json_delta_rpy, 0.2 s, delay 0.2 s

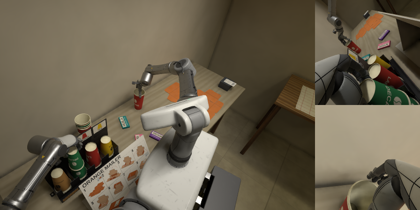R 611 -685 178, 6 5 -100, 62 -79 0, 104, tips 9 -10 133, 25 112 135, 6 113 135, -12 113 131. L 575 7 253, 15 -6 -99, 14 99 -4, 49, tips 13 -17 134, 26 -82 135, 7 -83 135, -11 -45 62. Base. Camera 17 325 1164, 28 -67 -69, -87 -48 12

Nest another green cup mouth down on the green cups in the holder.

{"left": {"position": {"x": 0.4, "y": 0.1, "z": -28.9}, "grip": 0.35}}
